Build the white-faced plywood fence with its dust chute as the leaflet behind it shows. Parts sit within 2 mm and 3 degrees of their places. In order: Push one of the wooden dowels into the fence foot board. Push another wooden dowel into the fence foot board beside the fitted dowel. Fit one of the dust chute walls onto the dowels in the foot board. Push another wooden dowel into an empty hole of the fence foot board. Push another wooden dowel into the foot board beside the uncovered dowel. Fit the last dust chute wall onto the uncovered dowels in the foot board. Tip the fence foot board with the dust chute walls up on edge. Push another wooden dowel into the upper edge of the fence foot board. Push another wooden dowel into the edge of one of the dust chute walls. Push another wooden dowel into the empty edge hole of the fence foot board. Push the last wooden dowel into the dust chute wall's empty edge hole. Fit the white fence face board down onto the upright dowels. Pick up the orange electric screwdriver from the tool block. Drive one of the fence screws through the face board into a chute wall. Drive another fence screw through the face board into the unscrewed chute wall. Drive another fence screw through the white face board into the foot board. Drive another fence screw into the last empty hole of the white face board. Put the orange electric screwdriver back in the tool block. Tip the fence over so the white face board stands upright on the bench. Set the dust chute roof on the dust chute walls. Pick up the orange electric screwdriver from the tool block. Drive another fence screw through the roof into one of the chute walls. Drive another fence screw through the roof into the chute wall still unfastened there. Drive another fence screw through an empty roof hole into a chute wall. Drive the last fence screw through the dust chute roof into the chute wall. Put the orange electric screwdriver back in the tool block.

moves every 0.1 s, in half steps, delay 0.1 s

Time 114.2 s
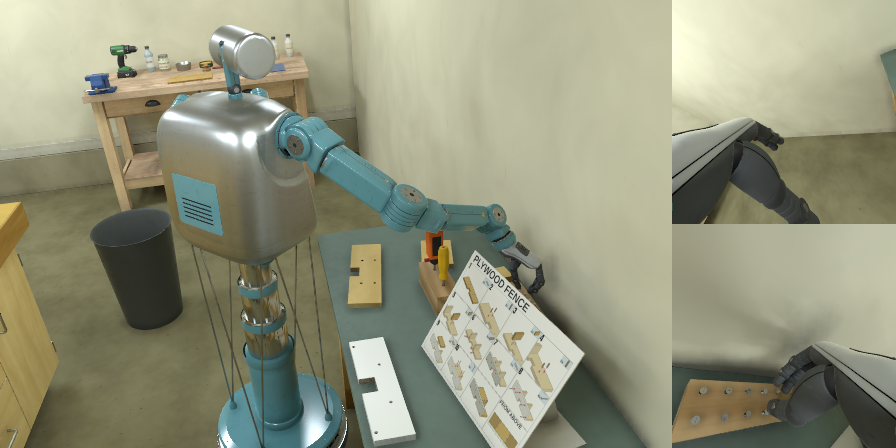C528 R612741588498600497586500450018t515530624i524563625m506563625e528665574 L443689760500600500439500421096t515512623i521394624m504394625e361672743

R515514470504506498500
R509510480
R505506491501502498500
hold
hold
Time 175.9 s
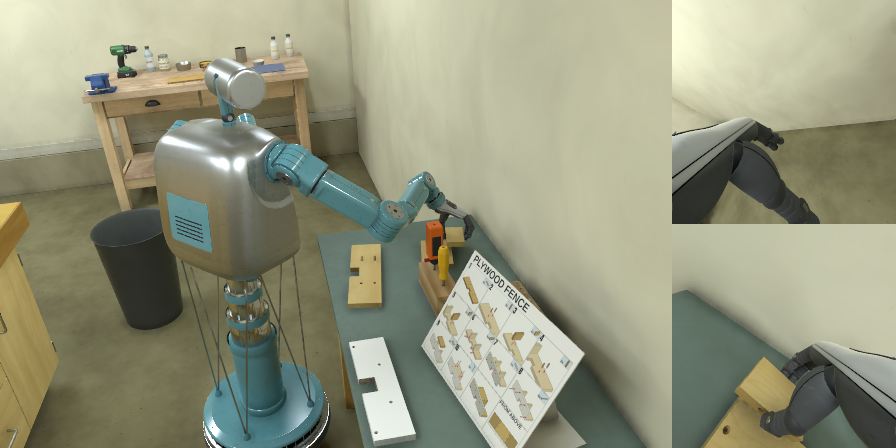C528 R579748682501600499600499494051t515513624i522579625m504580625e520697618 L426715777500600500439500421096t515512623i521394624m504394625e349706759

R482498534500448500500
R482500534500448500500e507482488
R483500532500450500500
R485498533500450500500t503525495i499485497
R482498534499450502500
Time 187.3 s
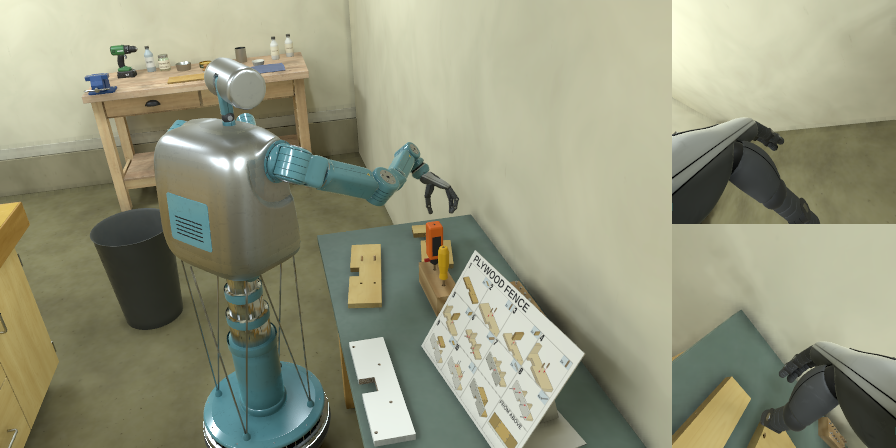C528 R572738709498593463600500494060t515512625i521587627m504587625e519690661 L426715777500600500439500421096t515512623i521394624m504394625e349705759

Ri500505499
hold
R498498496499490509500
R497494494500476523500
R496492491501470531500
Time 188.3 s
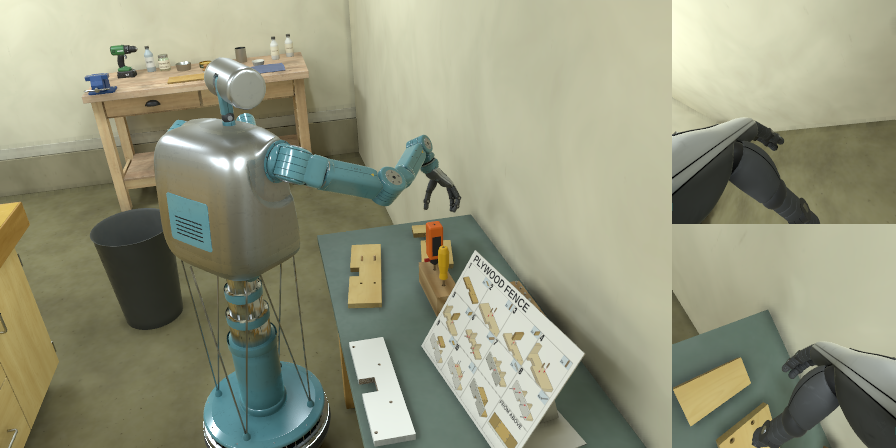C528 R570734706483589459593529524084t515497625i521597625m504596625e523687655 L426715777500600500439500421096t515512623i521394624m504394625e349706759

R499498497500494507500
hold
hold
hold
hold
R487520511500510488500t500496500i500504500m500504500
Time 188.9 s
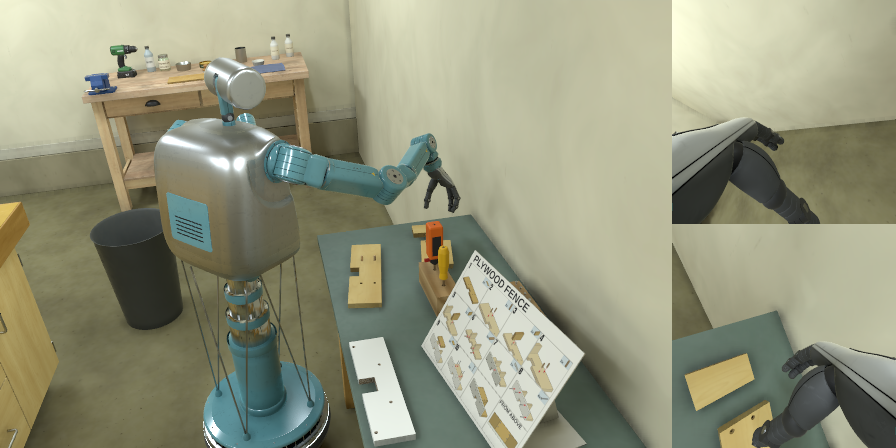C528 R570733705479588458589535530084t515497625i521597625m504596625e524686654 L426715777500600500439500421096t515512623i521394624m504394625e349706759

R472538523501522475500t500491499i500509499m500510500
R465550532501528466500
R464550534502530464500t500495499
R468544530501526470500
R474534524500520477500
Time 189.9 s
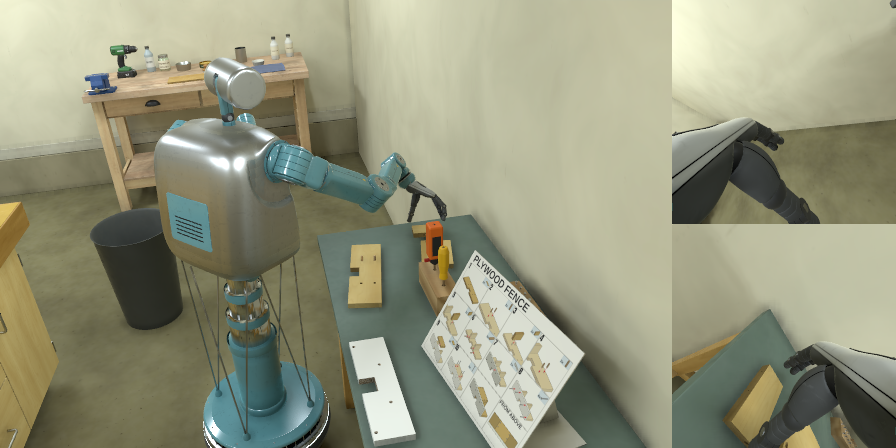C528 R560749716500593462600500500096t515488623i521606624m504606626e513696664 L426715777500600500439500421096t515512623i521394624m504394625e349706759

hold
hold
hold
R500518500
R502534501
R502540501
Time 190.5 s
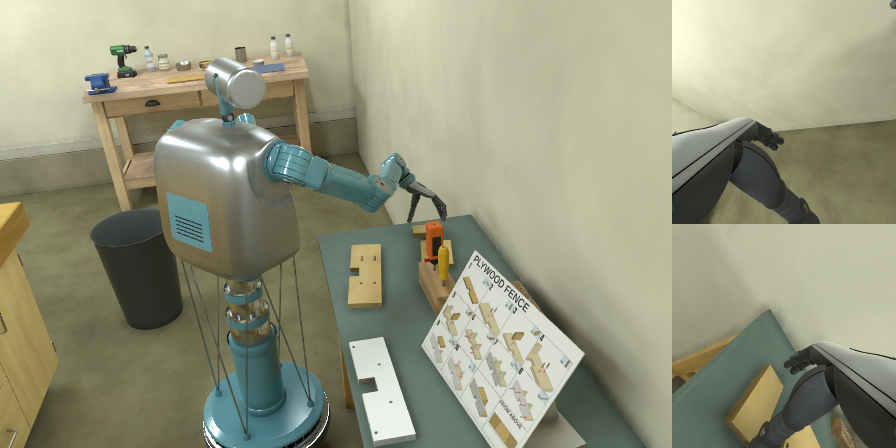C528 R560750715500593462600500500096t515488623i521606624m504606626e513697664 L426715777500600500439500421096t515512623i521394624m504394625e349706759

R501536503
R500530500
R498522499
hold
R500504500
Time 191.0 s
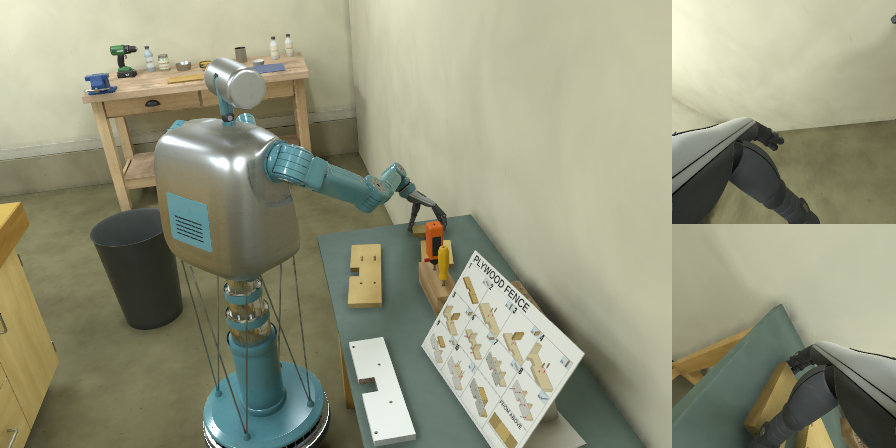C528 R560759716500593462600500501096t515487623i521606624m504606626e510698666 L426715777500600500439500421096t515512623i521394624m504394625e349706759

Rt500502501i500495502m500498500
Rm500495500
hold
Rt501501500i500499500m500496500
Rm500495500
R498504499t500506502i500497501m500499500
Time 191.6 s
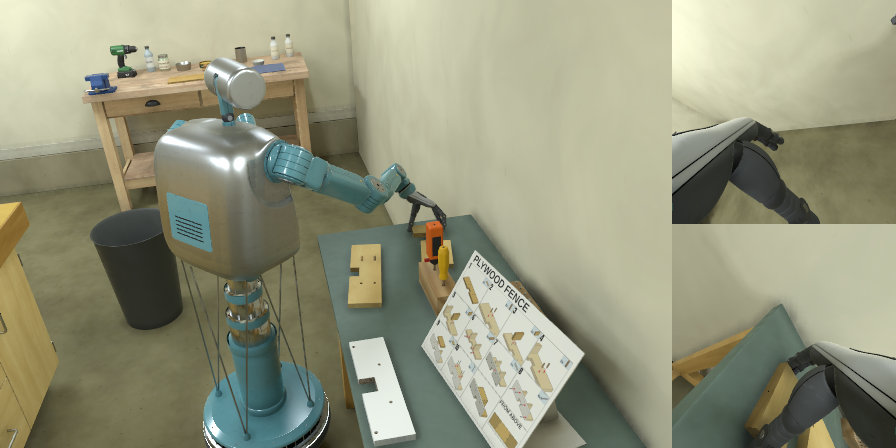C528 R560759716500593462600500500096t515486622i521606624m504602625e510698666 L426715777500600500439500421096t515512623i521394624m504394625e349706759

Rt500510503i500496502
hold
Rt500509503
Rm500498500
R501504498500500500500t501509502i501496501
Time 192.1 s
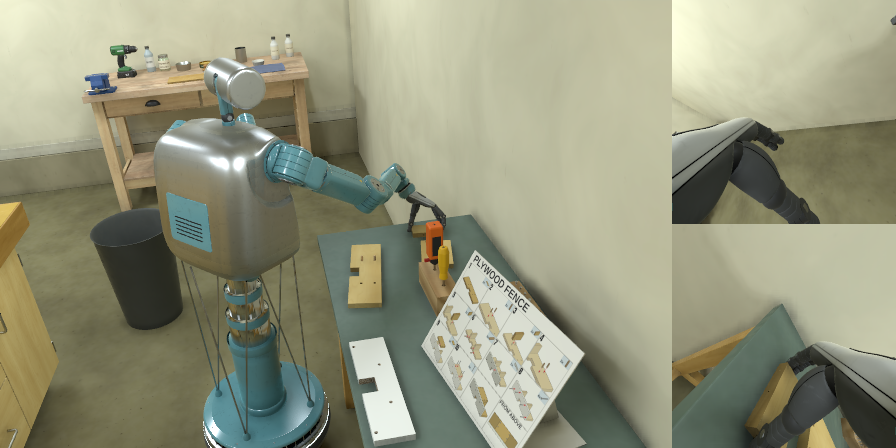C528 R560759716500593462600500500096t514488623i521604625m504602625e509698667 L426715777500600500439500421096t515512623i521394624m504394625e349706759

Rt501511503i501495502m500497501
hold
Rt501512503i500494502m500496500
Rt501513503i500492502m500496500
Rt501514503i500491502m500496500
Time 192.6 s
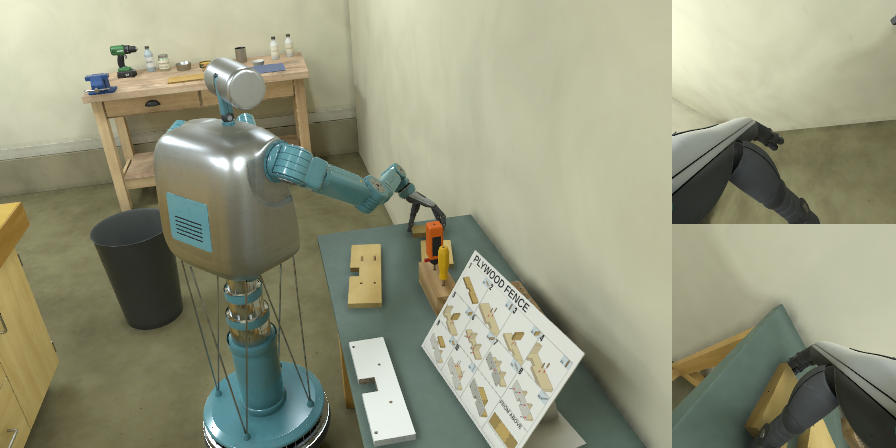C528 R560759716500593463600500500096t514488623i521605625m504601625e510698666 L426715777500600500439500421096t515512623i521394624m504394625e349706759

R501498498t501515504i500491503
R501490498t501516504m500495501
R504474498t500517504i500491503m500494501
R505458496
R516444489t500520504i500487503m500491500e527482479
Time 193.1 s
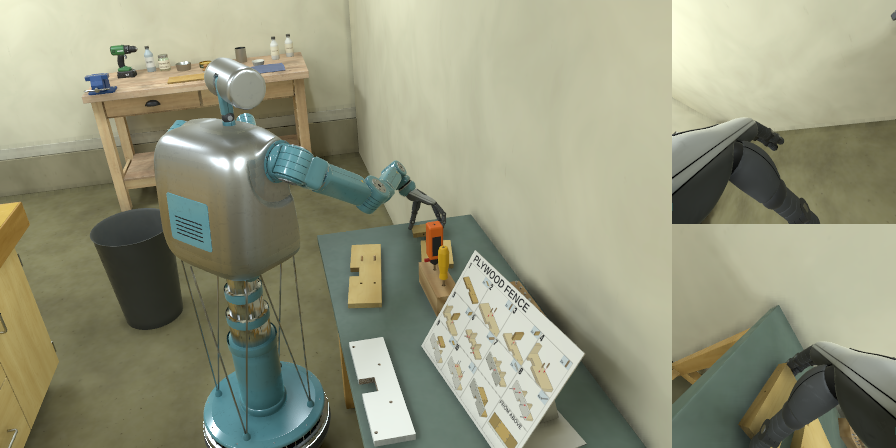C528 R560755716500593463600500500090t514494625i521600626m504599626e511698665 L426715777500600500439500421096t515512623i521394624m504394625e349706759

R534434474t501513501i500492501m500495499e536474470
R549424464t501510500i500495500m500496499
R555422458t500487497i500511497m500504500
R551428461t500485497m500505500
R532454477
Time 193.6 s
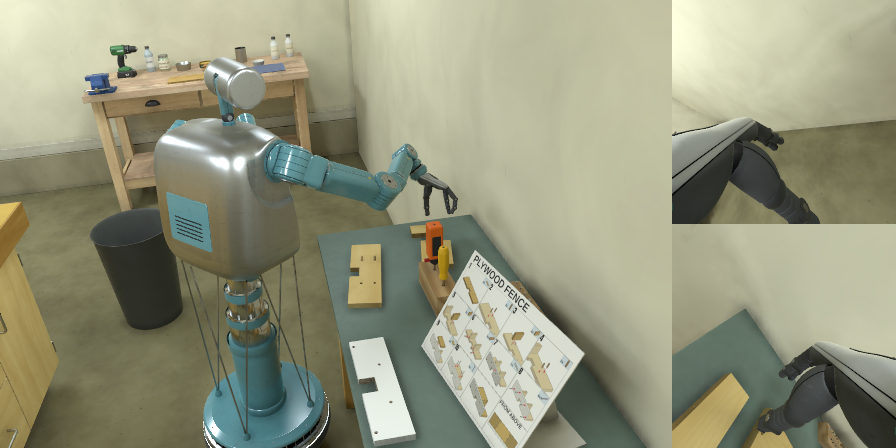C528 R571737707500593463600500501071t515506626i520589628m504594626e519692657 L426715777500600500439500421096t515512623i521394624m504394625e349705759

hold
Ri501505498
R500500500i501505498
R497500498499492509500t500508501i500504499m500497500
R492502498499482521500t500518501i500498500m500494500
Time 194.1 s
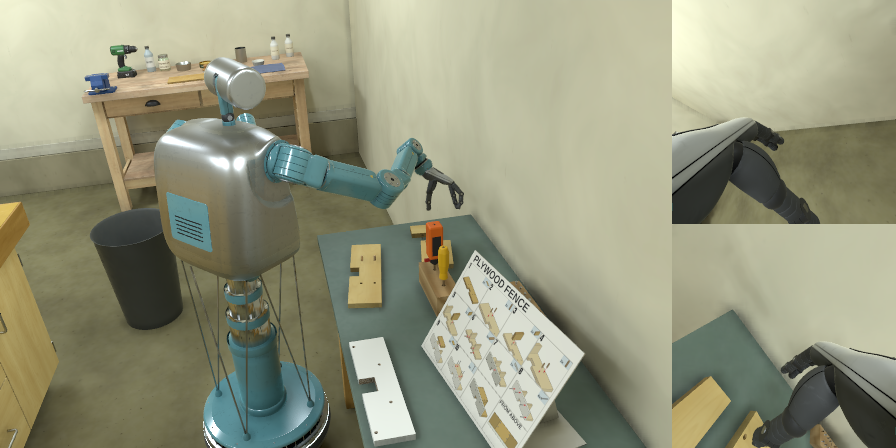C528 R573733705500593462600501501083t515498625i521595627m504596625e521689655 L426715777500600500439500421096t515512623i521394624m504394625e349705759

R488504497499474530500t500499500i500504498m500501500
R488504497499472534500i500505498m500503500
R488502497498474531500t500489499
R489502498498478527500
R491502499499484521500
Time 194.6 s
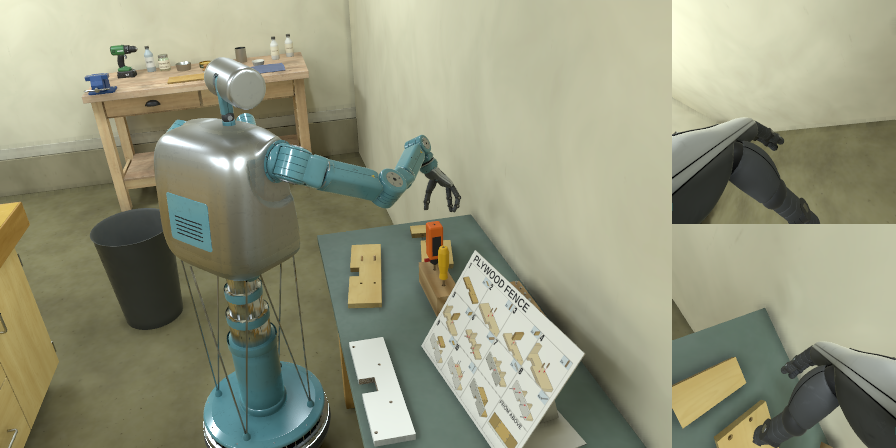C528 R570734705484590459594527523082t515498625i521595627m504596625e523688653 L426715777500600500439500421096t515512623i521394624m504394625e349705759

R494502499499488513500i501506498
R496500500500494507500t500508501i500503499m500497500
R500500500501498503500t501518501i500497501m500494500
R500500500t501525500i500491501m500491499
Rt500493499i500508498m500503500
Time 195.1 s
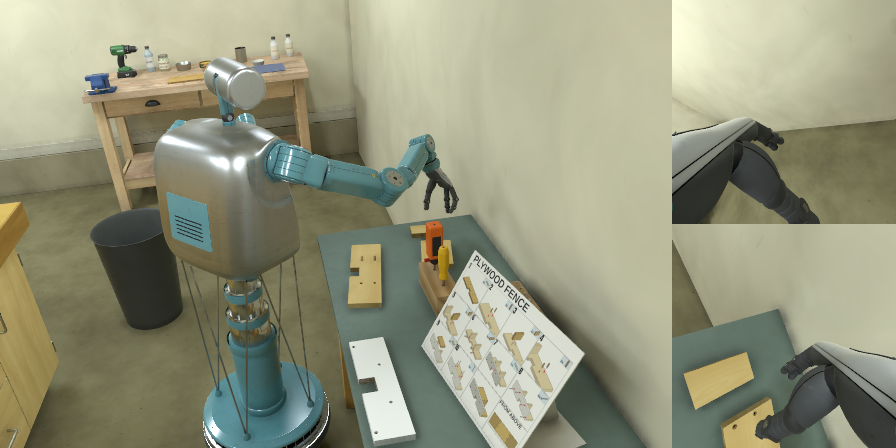C528 R569734704479588458589535530069t516509626i521593628m504592625e524687653 L426715777500600500439500421096t515512623i521394624m504394625e349705759

Ri500506497
Rm500506500
hold
hold
R499504502499502497500t500498500m500501500
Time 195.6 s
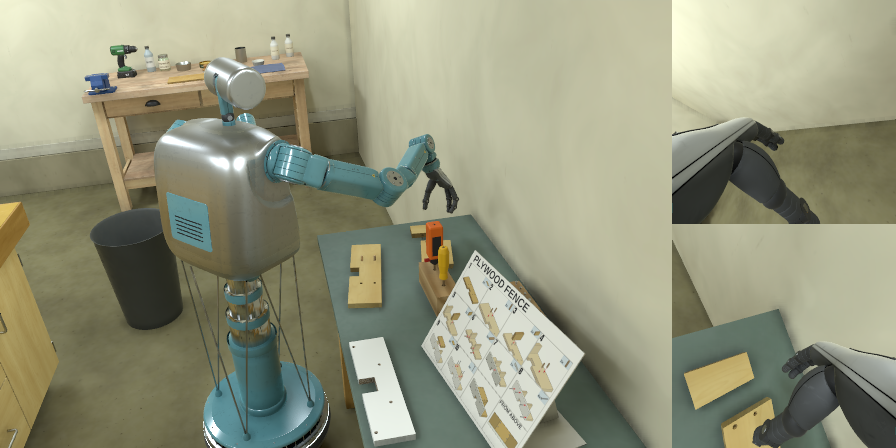C528 R568734704479588458589535530083t515498625i521597625m504596625e524687653 L426715777500600500439500421096t515512623i521394624m504394625e349705759

R487518513500510488500t500493499i500506500m500506500
R474534524500520477500t500490498i500509499m500510500
R465546532502528469500
R463550536502530464500
R467544532502526469500t500498500
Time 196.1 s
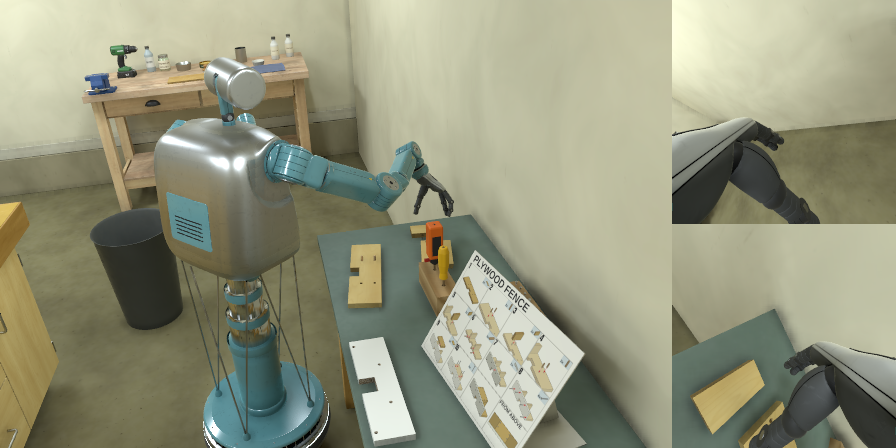C528 R563741710489591461597518515096t515489623i521605624m504606625e520692655 L426715777500600500439500421096t515512623i521394624m504394625e349705759

R474536524501520475500
R483524518501514482500
R489516510500508488500
R495508504500504496500
hold
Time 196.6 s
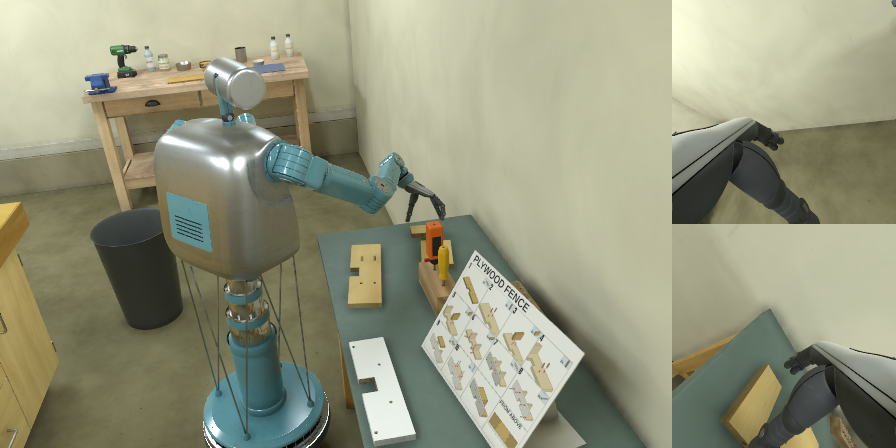C528 R558749715500593462600500501096t515487623i521606624m504606625e513697662 L426715777500600500439500421096t515512623i521394624m504394625e349705759

hold
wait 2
R502518501
R503534502
R501540503
R499536502
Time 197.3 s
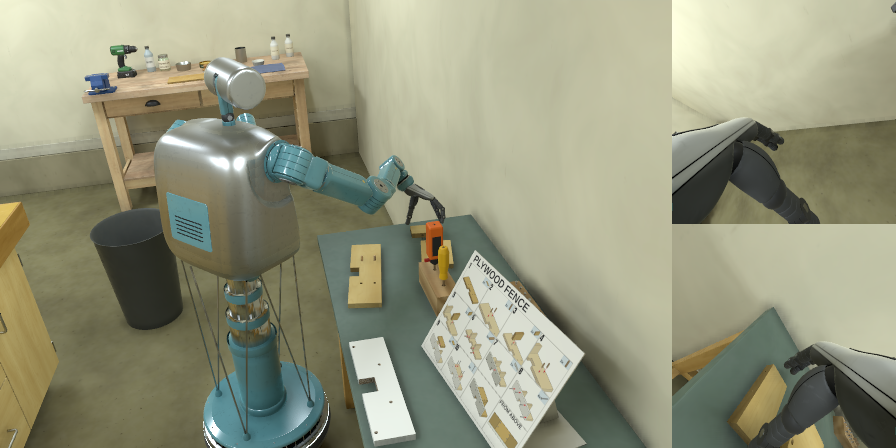C528 R559752715500593462600500501096t515488623i521606624m504606625e512698664 L426715777500600500439500421096t515512623i521394624m504394625e349705759

R500530500
R500522500
R500512500
hold
R500502500i501499500
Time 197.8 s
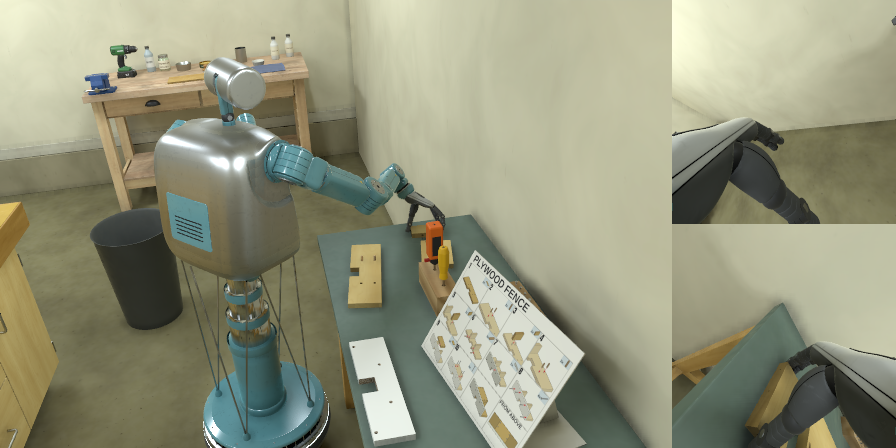C528 R559759715500593462600500501096t515487623i521607624m504606625e509699665 L426715777500600500439500421096t515512623i521394624m504394625e349705759

Rm500497500
Rm500495500
Rm500495500
Rm500495500
Rt500506502i500491503m500498501
Rt500516504i500485504m500496501
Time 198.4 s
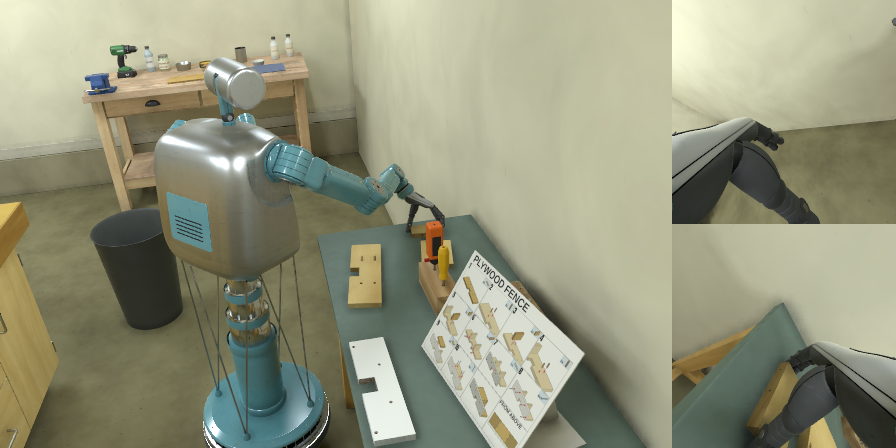C528 R559759715500593462600500501096t515486622i521606624m504602625e509699665 L426715777500600500439500421096t515512623i521394624m504394625e349705759

Rt501525505i500480504m500492501
Rt501527505i500481503m500491500
R500504500500500500500
hold
hold
Ri500484503
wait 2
R499496497
R501486498
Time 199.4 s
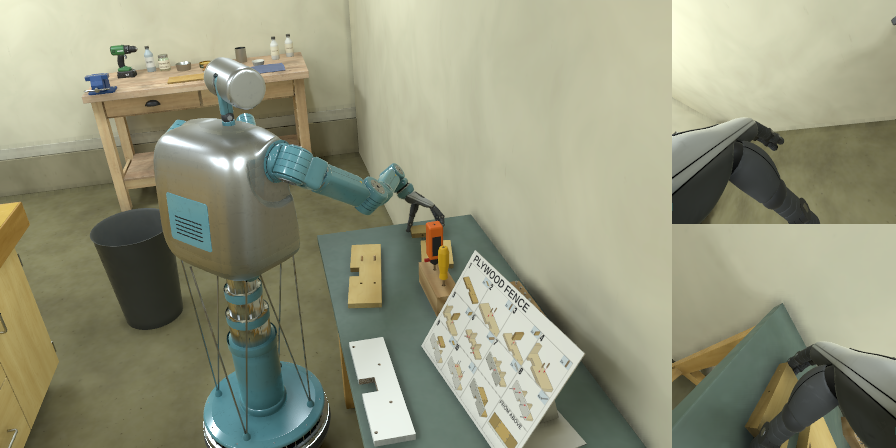C528 R559759716500593463600500501096t514489623i521601625m504601625e509699666 L426715777500600500439500421096t515512623i521394624m504394625e349705759

R499472502
R498462508500498500500t503525504
R494464529500482500500t502522503i499483501m500492500
R491468550498466499500t501512500i500489499m500495500e508484507
R487470565500458500500t500508500i500494499m500495500e505482515
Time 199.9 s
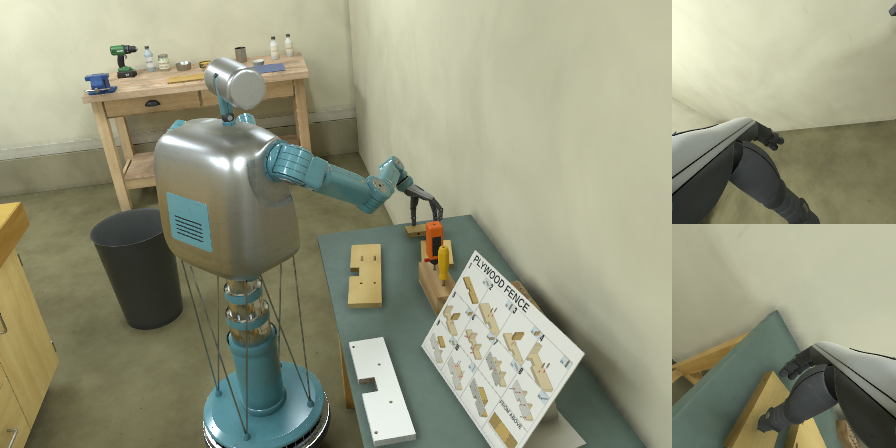C528 R558752718502593463600501506061t516513628i521585628m504593626e511698665 L426715777500600500439500421096t515512623i521394624m504394625e349705759

R489472566500458500500t500479497i501515498m500505500
R492484544501472498500i500514499m500502500
Rt500482497i500514499m500506500
R500500500500498500500
R501500498t500499499
